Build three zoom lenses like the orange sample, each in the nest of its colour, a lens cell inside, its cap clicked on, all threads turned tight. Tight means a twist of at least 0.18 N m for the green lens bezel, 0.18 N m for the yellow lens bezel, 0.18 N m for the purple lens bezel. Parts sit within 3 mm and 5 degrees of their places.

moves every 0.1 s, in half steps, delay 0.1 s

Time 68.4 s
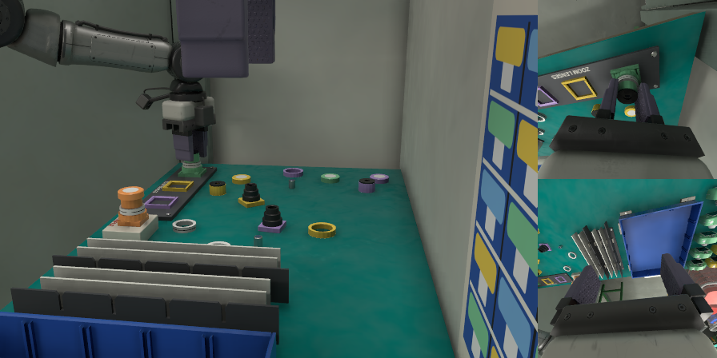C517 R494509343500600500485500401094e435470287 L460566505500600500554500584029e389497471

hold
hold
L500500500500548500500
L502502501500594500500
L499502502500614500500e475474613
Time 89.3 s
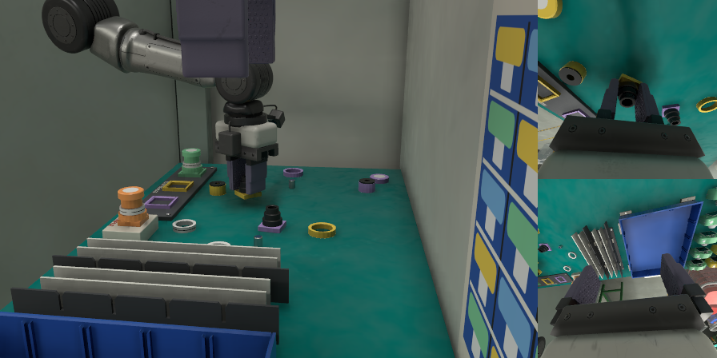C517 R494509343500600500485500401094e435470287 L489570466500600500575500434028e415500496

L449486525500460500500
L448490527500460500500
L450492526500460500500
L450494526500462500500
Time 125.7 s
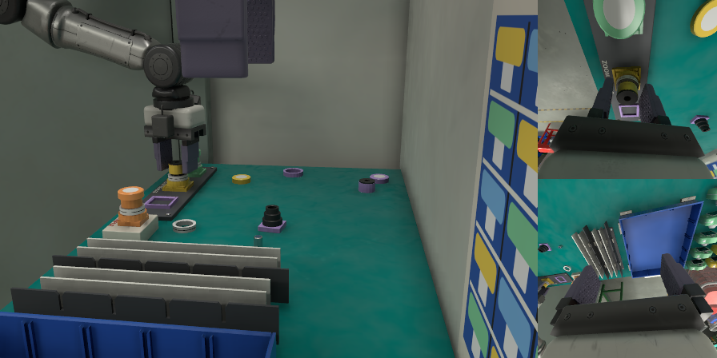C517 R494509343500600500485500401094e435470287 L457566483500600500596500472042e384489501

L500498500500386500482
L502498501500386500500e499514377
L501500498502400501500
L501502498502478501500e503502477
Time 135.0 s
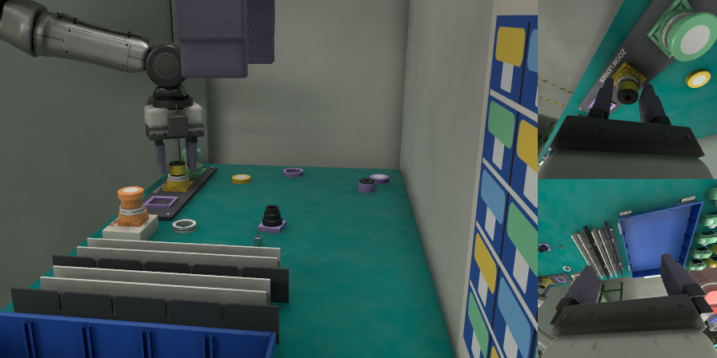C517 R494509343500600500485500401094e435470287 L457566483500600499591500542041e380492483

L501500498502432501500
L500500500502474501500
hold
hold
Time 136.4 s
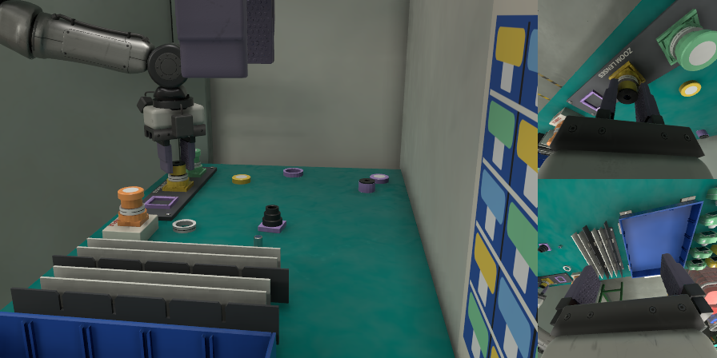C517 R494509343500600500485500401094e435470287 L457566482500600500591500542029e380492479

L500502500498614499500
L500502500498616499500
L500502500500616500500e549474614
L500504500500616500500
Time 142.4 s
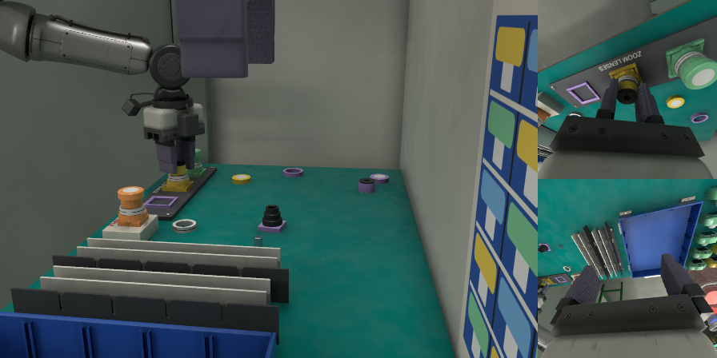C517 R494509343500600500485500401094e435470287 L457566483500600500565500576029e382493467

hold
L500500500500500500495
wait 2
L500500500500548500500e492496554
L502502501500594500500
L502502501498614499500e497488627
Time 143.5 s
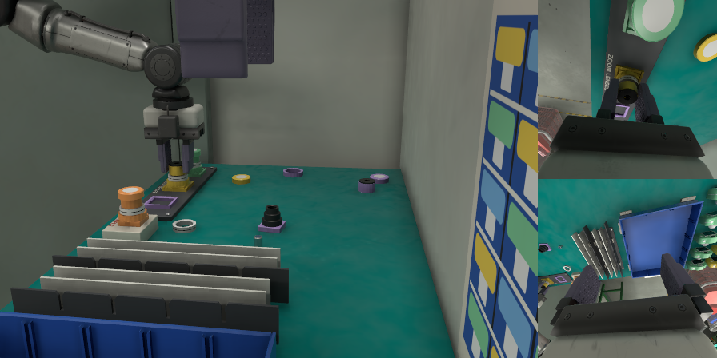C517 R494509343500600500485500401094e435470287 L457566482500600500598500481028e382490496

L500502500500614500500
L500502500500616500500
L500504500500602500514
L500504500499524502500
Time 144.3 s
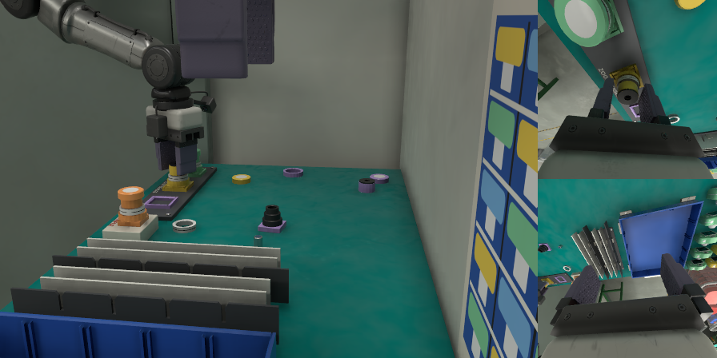C517 R494509343500600500485500401094e435470287 L457566483500600500582500443042e390486514

L500498500500384500500e461524385
L500498500500384500500
L502498501502384501482
L501500498502384501500e495514376
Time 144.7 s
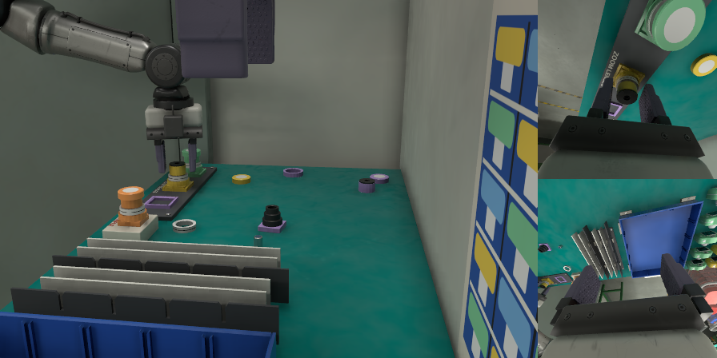C517 R494509343500600500485500401094e435470287 L457566483500600499599500513042e381491490

L501500498503400499500
L500500500503478499500
L500502500500562500500
L500502504500606500500e499488619
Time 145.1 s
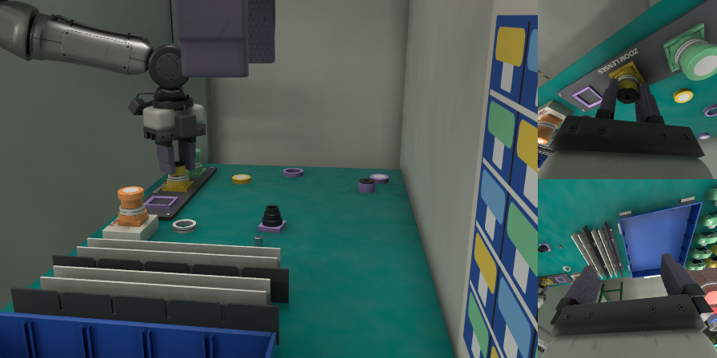C517 R494509343500600500485500401094e435470287 L457566482500600500581500559029e381493471

L501502503500616500500
L502502501500618500494
L502502501500618500500e534476624
L502502501500616500500
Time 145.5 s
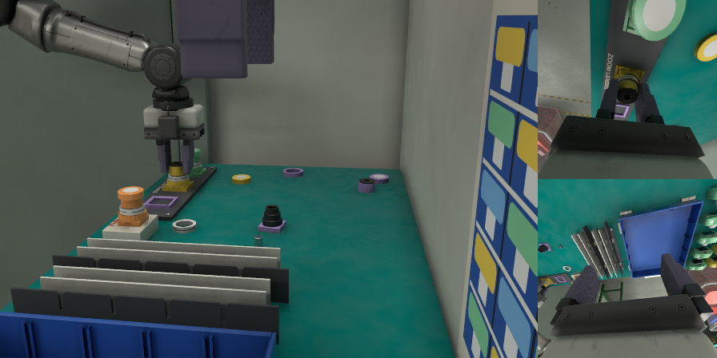C517 R494509343500600500485500401094e435470287 L457566482500600500598500482029e382490496

L502502501500618500500
L502502501500616500500
L500502500500602500513
L502502501500524500500
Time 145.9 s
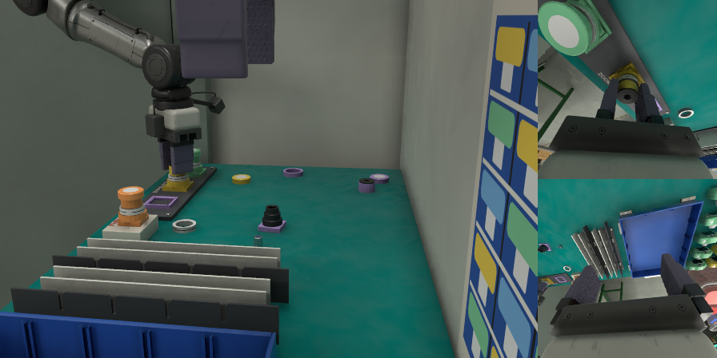C517 R494509343500600500485500401094e435470287 L457566482500600500561500421029e393484518

L502502501500440500500e469514459
L497502496500394500500
L498500499500386500500
L500498500500384500500
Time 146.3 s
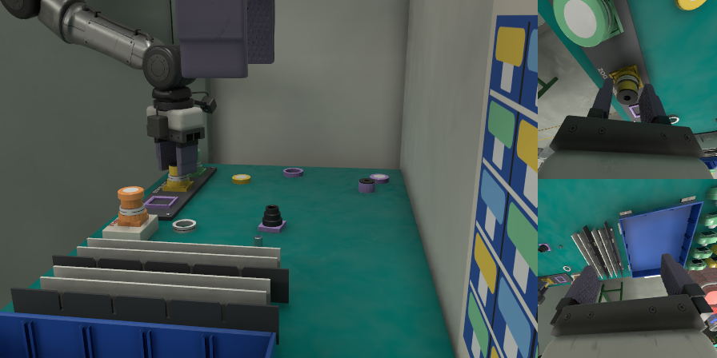C517 R494509343500600500485500401094e435470287 L457566482500600500583500444042e390486514

L500498500501386498500e460524387
L500498500503386499500
L500498500502386501482
L501500498500386500500e497514376
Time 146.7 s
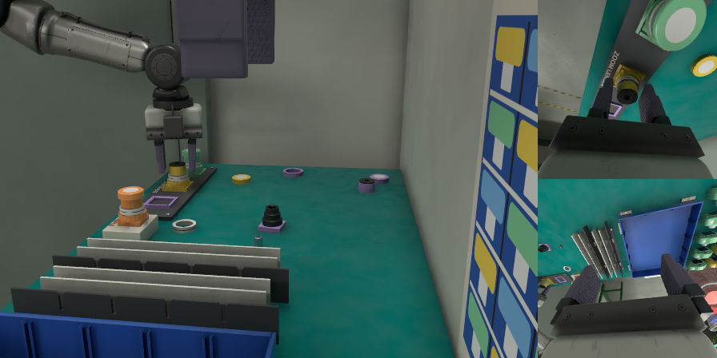C517 R494509343500600500485500401094e435470287 L457566483500600500597500524042e381491490

L501500498501400498500
L502502501501478498500
L502502501500562500500e498496569
L501502503502608501500
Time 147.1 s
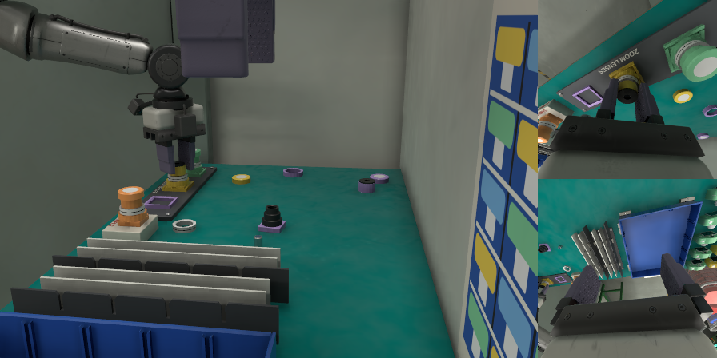C517 R494509343500600500485500401094e435470287 L457566482500600499580500560029e381493471

L501502503502618501500e511484630
L502502501500620500495
L502502501500620500500
L502502501501618498500e544474618
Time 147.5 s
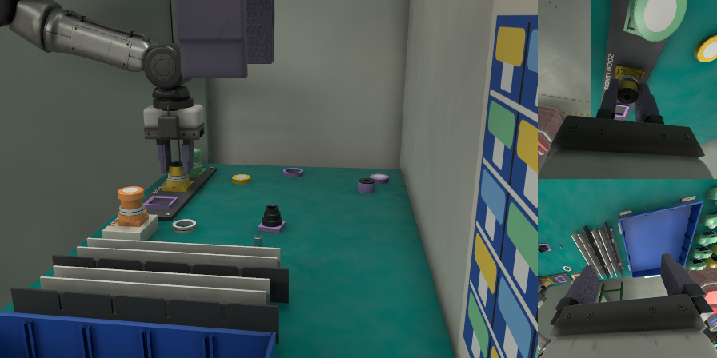C517 R494509343500600500485500401094e435470287 L457566482500600500598500482028e382490496

L500502500501618498500
L502504501500618500500
L502504501500602500513
L500504500500526500500
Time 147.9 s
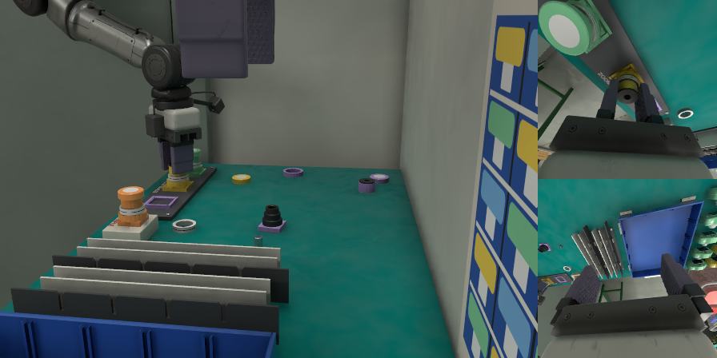C517 R494509343500600500485500401094e435470287 L457566482500600500562500421028e393485518

L500502500500442500500
L500502500500396500500
L500502500500388500500e445524403
L500500500500386500500
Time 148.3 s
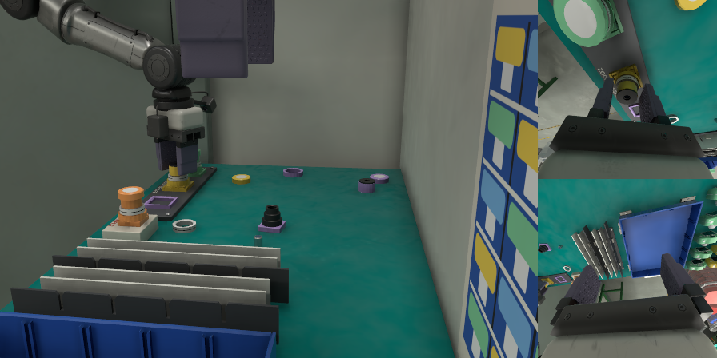C517 R494509343500600500485500401094e435470287 L457566483500600500583500444041e389486513

L500498500500386500500
L498498499502384501500e469522382
L498498499503384499483
L502498501503386499500
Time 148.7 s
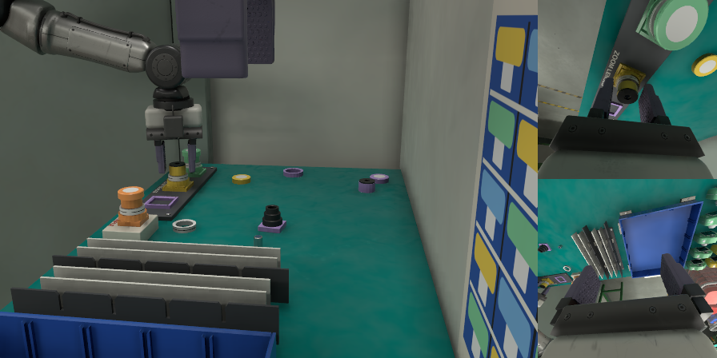C517 R494509343500600500485500401094e435470287 L457566482500600499599500513041e381491490

L501500498500394500500e506510386
L501500498500432500500
hold
hold
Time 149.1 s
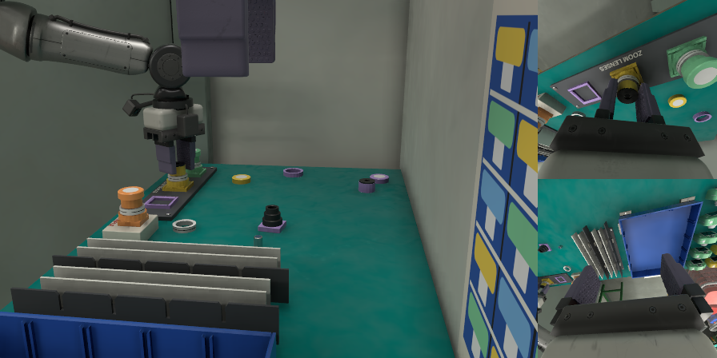C517 R494509343500600500485500401094e435470287 L457566482500600499566500575030e381493468

hold
L502500501500500500500
L502500501500500500494
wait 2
L500500500501546498500
L502502501501592498500e491492599
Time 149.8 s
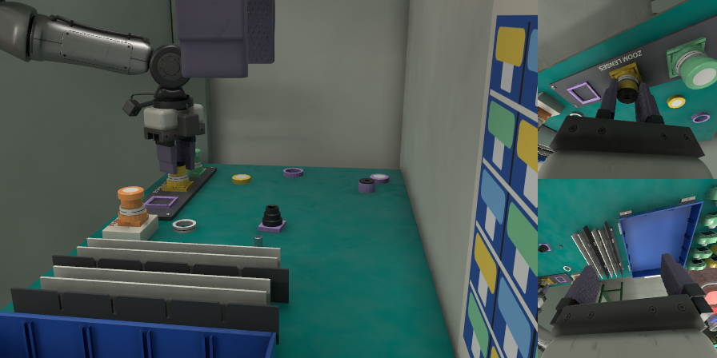C517 R494509343500600500485500401094e435470287 L457566482500600499566500575029e381493468

L501502503500614500500
L501502503500616500500
L500502500500616500500e523478625
L500502500500616500500
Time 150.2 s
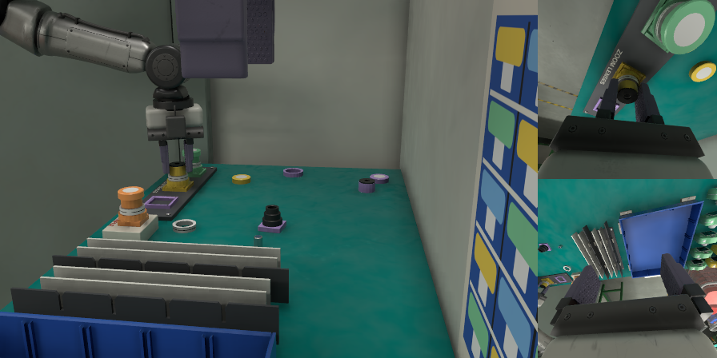C517 R494509343500600500485500401094e435470287 L457566482500600500597500523029e381491490

L502502501500616500500
L502502501500616500500
L502504501500616500500e564472601
L502504501500600500513
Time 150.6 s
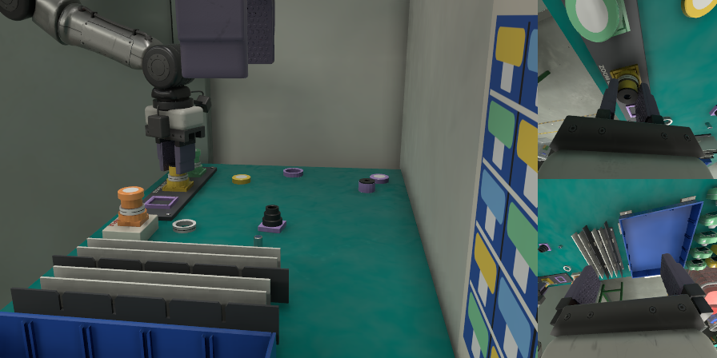C517 R494509343500600500485500401094e435470287 L457566482500600500576500435029e390486513

L502504501500522500500
L502504501500440500500
L500502500501394498500
L498500499501384498500e440526399
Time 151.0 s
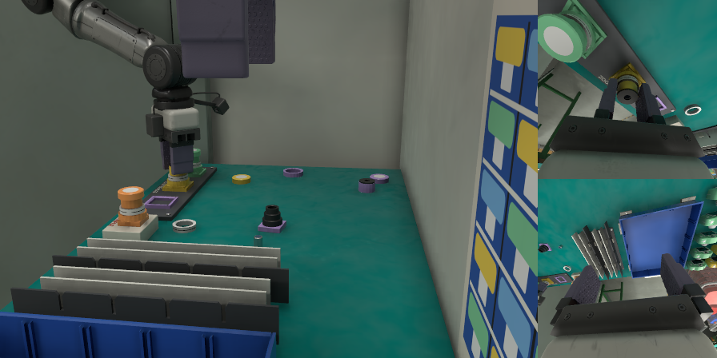C517 R494509343500600500485500401094e435470287 L457566483500600500553500415032e393484519

L498498499500382500500
L502498501500384500500
L501500498500384500500e470522380
L501500498500384500482
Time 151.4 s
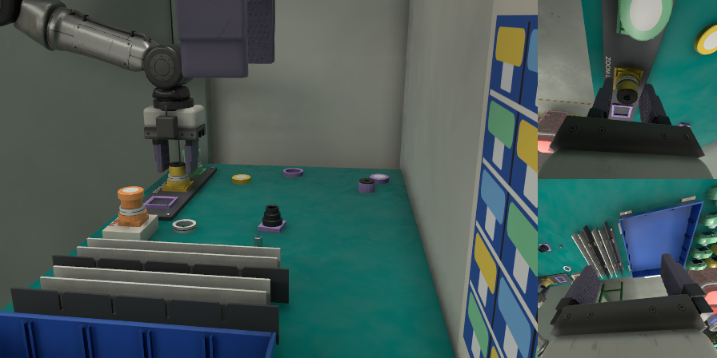C517 R494509343500600500485500401094e435470287 L457566483500600500598500481042e383490496

L500500500502384501500
L500500500502398501500e503510391
L501500498503478499500
L501500503501562498500
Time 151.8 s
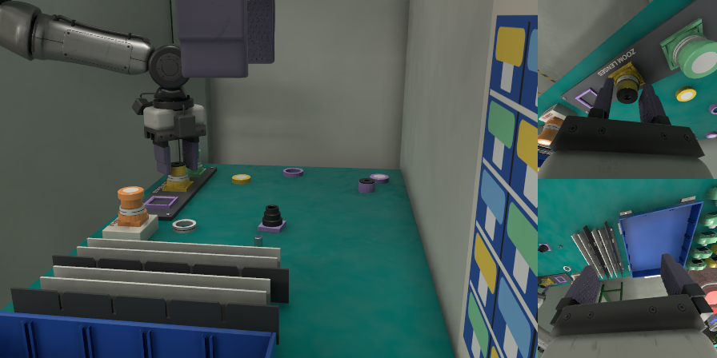C517 R494509343500600500485500401094e435470287 L457566482500600499575501566037e381493472

L500500504500606500500e500488617
L501502503500616500500
L501502503500618500495
L501502503500618500500e535476622
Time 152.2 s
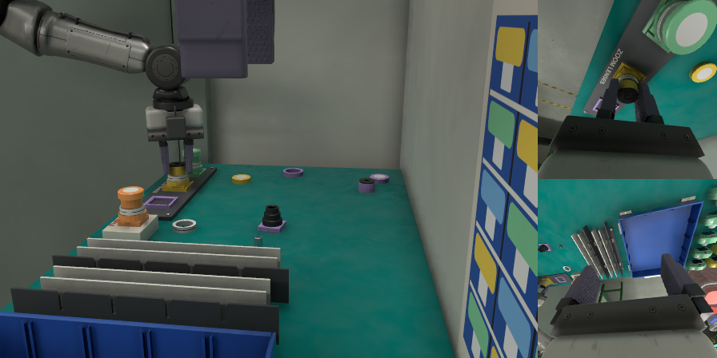C517 R494509343500600500485500401094e435470287 L457566482500600500599500513028e381491490

L501502503501616498500
L501502503501616498500
L502502501500618500500
L502502501500604500513
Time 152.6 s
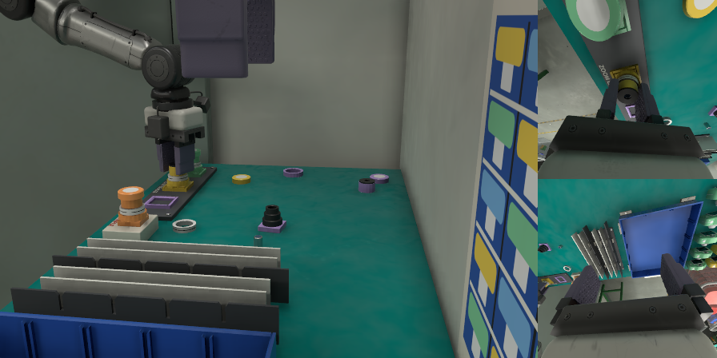C517 R494509343500600500485500401094e435470287 L457566482500600500577500436028e389486513

L502502501500526500500e519494524
L502502501500440500500
L500502500500394500500
L499500497500384500500
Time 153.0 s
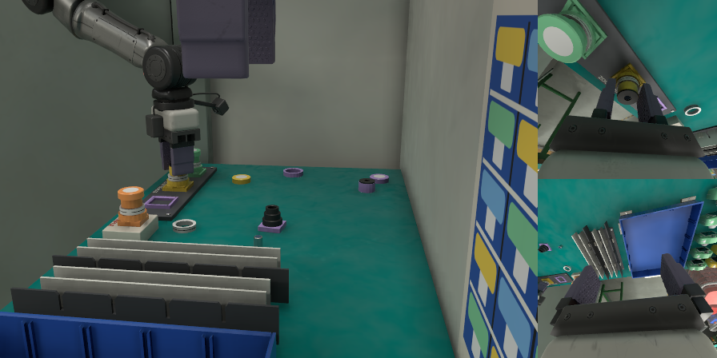C517 R494509343500600500485500401094e435470287 L457567483500600500561500421040e393484519

L500498500501384498500e450526393
L500498500503386499500
L500498500500386500500
L501498498500384500483e483518376
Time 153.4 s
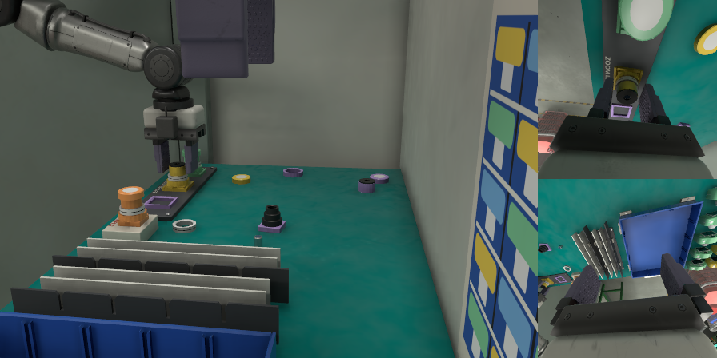C517 R494509343500600500485500401094e435470287 L457566483500600500600500492041e382490497

L501500498500384500500
L500500500502400501500
L501502498502478501500e501502476
L502502501501562498500
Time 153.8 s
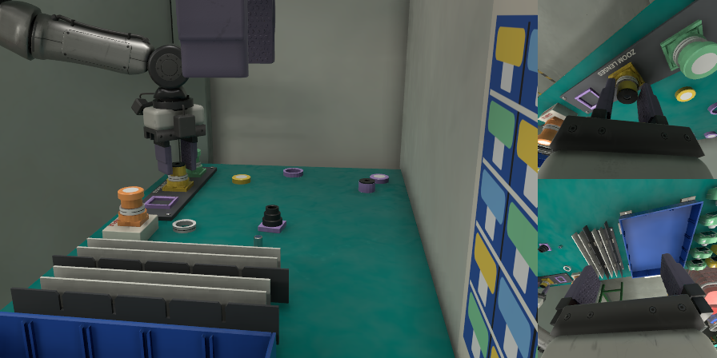C517 R494509343500600500485500401094e435470287 L457566483500600499575501566032e381493472

L501502503501610498500
L502502501500618500500e512484628
L503502499500620500494
L502502501500618500500
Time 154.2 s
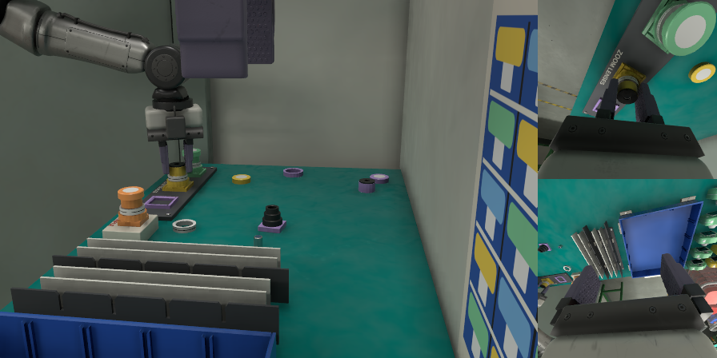C517 R494509343500600500485500401094e435470287 L457566482500600500599500514029e381491490

L501502498500618500500e547474617
L501502498500620500500
L502502501498620499500
L500502500500604500513
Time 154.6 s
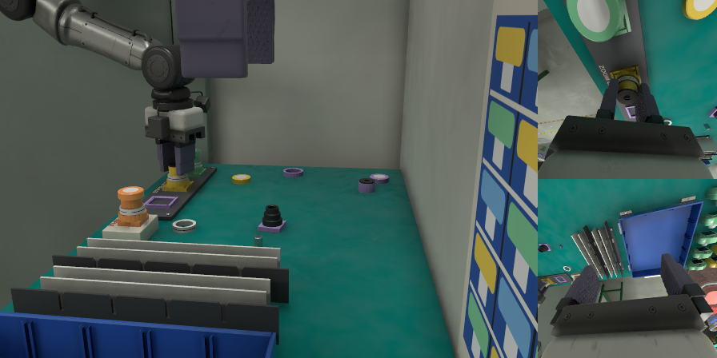C517 R494509343500600500485500401094e435470287 L457566482500600501577500436029e390486513

L500502500500528500500
L498502499499442502500
L495500497497396501500
L499498497500386500482e445526406
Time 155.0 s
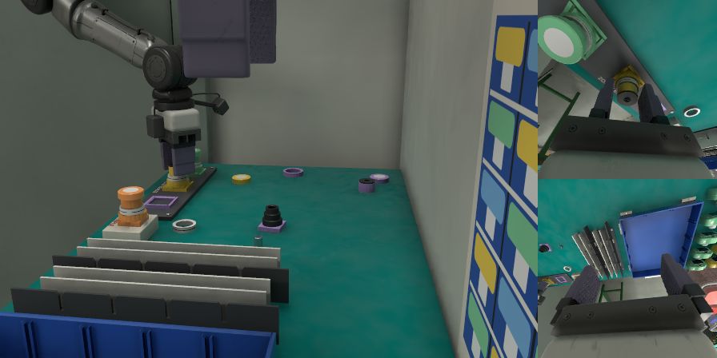C517 R494509343500600500485500401094e435470287 L457567483500600500562500421042e393485518

L502496501500386500500
L502498501500398500479
L498500499500458500500
L500504500503522499500
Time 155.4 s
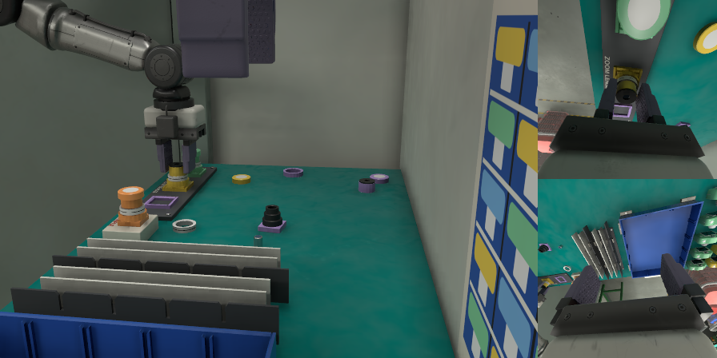C517 R494509343500600500485500401094e435470287 L457566483500600499599500489029e383489498

L500504500502558501500
L500504500500562500500
L500504500500542500490
L500504500500520500500
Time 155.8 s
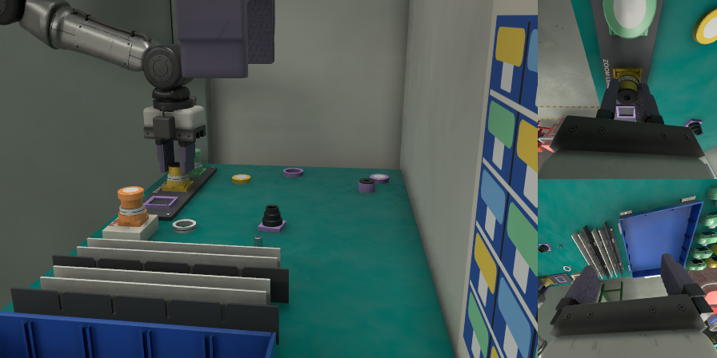C517 R494509343500600500485500401094e435470287 L457566483500600500594500465028e385488504

hold
hold
L500504500500548500500e526488550
L500504500500592500500
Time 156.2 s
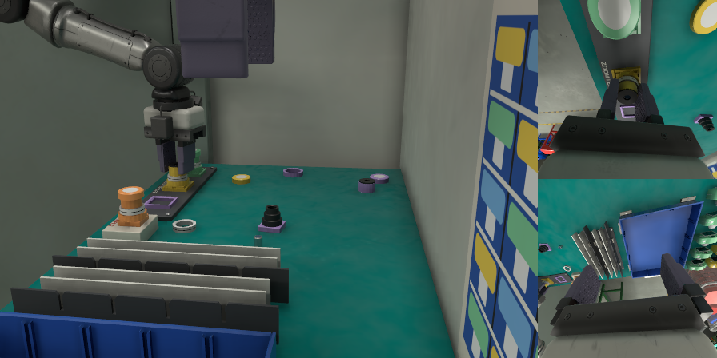C517 R494509343500600500485500401094e435470287 L457566483500600500591500459028e386488506

L500504500500612500500
L500504500500608500500
L498502499500572500500
L499502502499532502500
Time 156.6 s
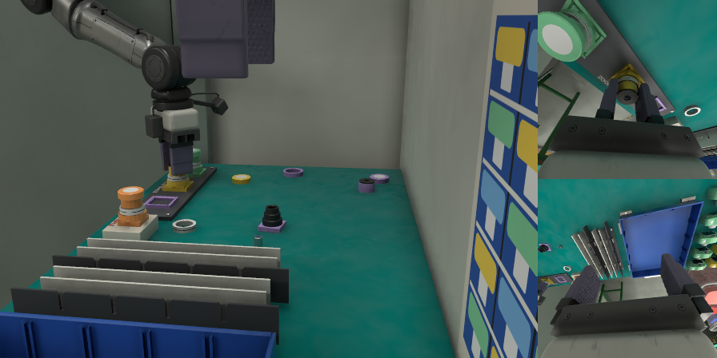C517 R494509343500600500485500401094e435470287 L457567482500600500554500416030e396483522

hold
hold
L497502501500504500512
hold
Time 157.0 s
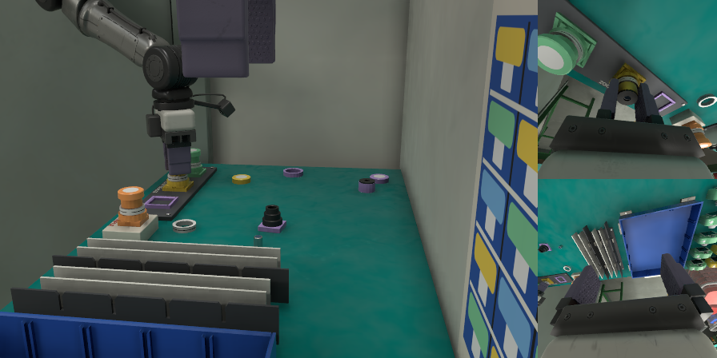C517 R494509343500600500485500401094e435470287 L457567482500600500535500406028e398482525

hold
hold
hold
hold
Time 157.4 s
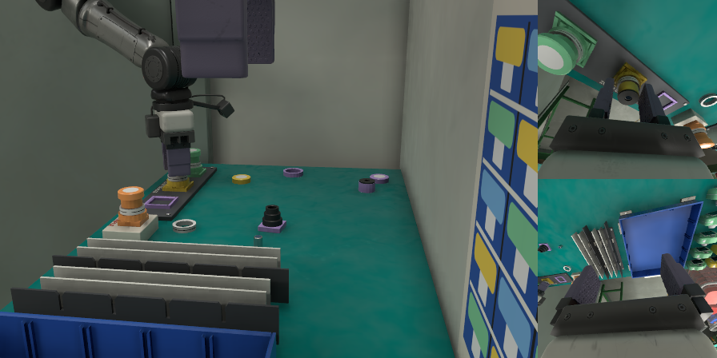C517 R494509343500600500485500401094e435470287 L457567483500600500533500406040e398482525

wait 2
L503500499e493504492
Le476512472
Le462518453
Le455518443
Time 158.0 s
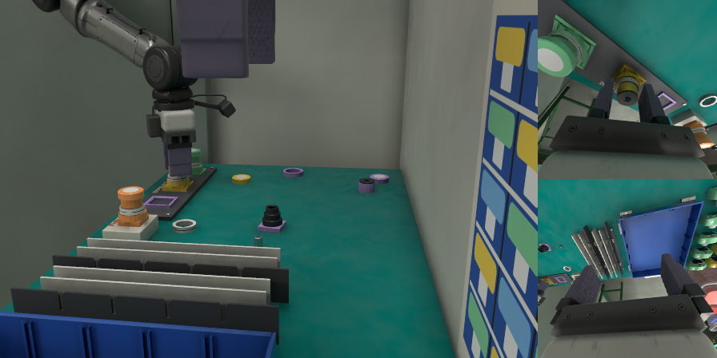C517 R494509343500600500485500401094e435470287 L458567483500600500533500406040e397483523

Le458518438
Le465516441
L498500499
hold
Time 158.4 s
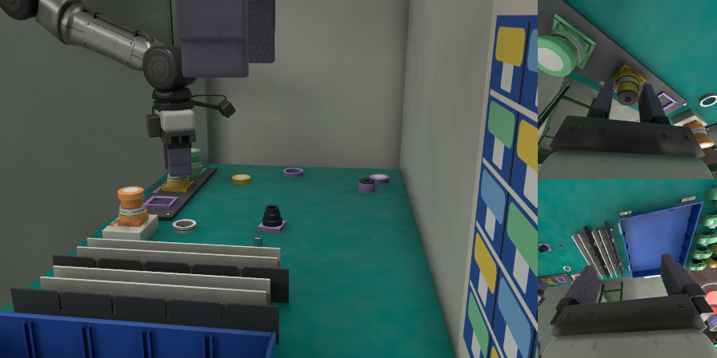C517 R494509343500600500485500401094e435470287 L457567482500600499533499406040e388487511

hold
hold
hold
L500484500
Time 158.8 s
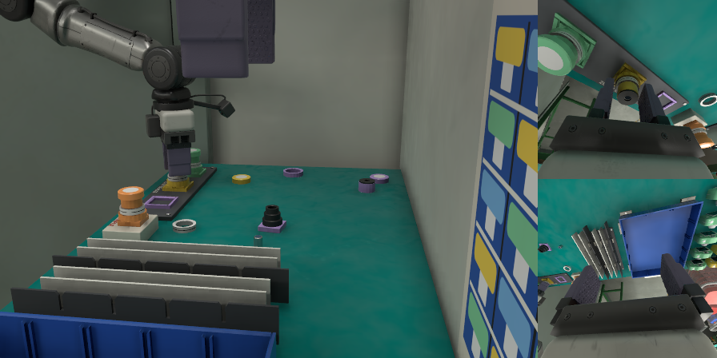C517 R494509343500600500485500401094e435470287 L457567483500600500533500406040e388487510

L502464501502500501509
L503438504
L507420504
L519410510
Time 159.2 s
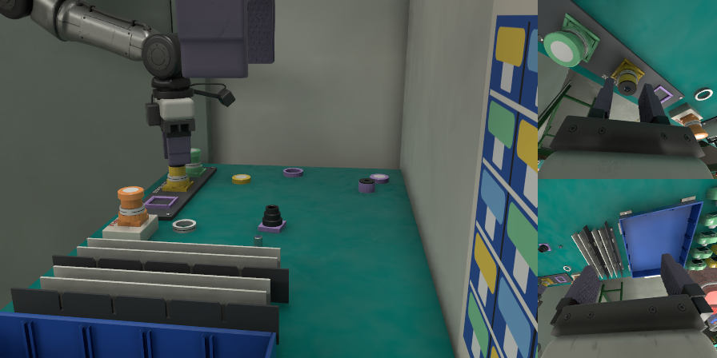C517 R494509343500600500485500401094e435470287 L457560483500600500533500406042e386485511

L535416519
L559450533
L578492541
L582532543
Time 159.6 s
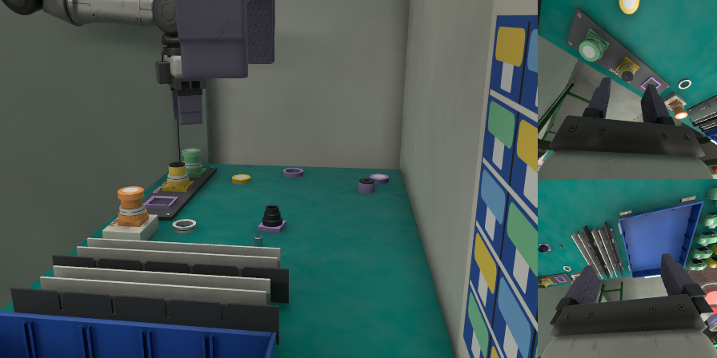C517 R494509343500600500485500401094e435470287 L464544487500600500533500406049e390484517

L576556540
L561574534
L550584526
L532584517
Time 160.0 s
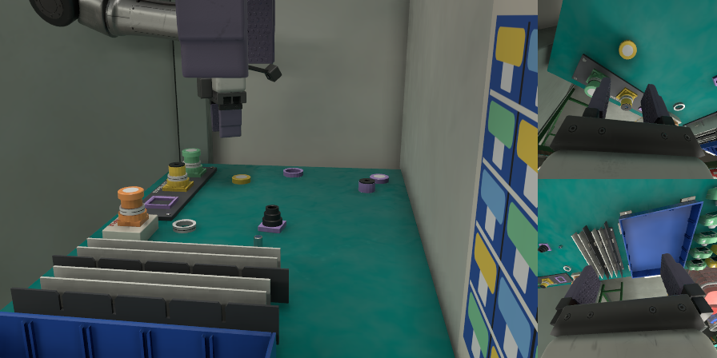C517 R494509343500600500485500401094e435470287 L480554495499600500533501406049e404489517

L518574509
L506556505
L502538501501500498500
L500518500
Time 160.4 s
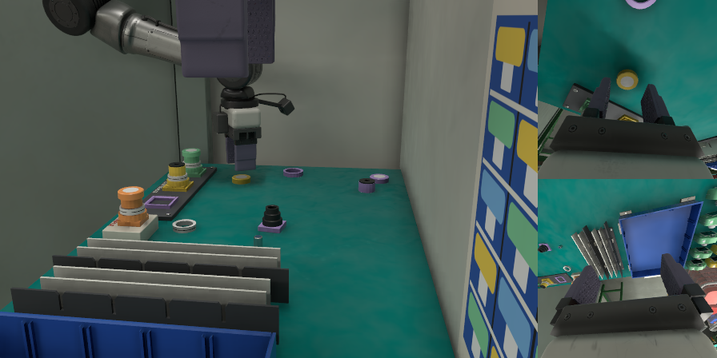C517 R494509343500600500485500401094e435470287 L485570498499600500533501406049e411493513

hold
hold
hold
hold
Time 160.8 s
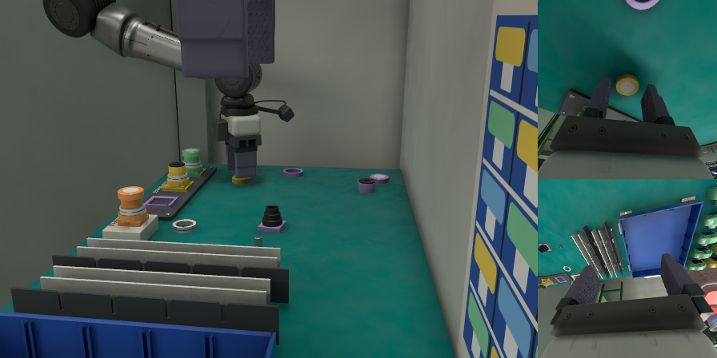C517 R494509343500600500485500401094e435470287 L485572498500600501533501406049e411493513

L500510500
L500518500
L500518500
L500512500500500500476
L500508500
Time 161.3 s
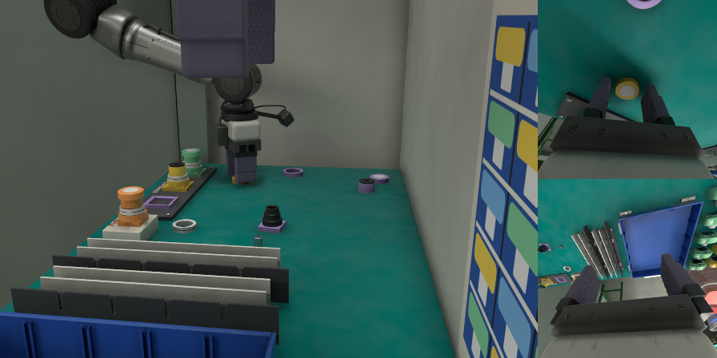C517 R494509343500600500485500401094e435470287 L485575497500600501533501406049e412494512

L500504500
L500502500
hold
hold
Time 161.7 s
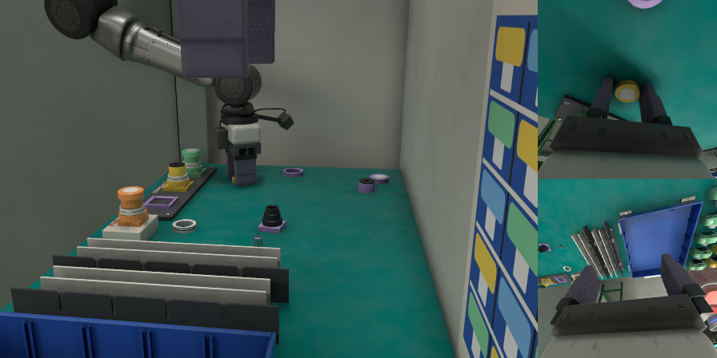C517 R494509343500600500485500401094e435470287 L485576497500600501533501406039e412494511

hold
hold
hold
L498482499
L493462496
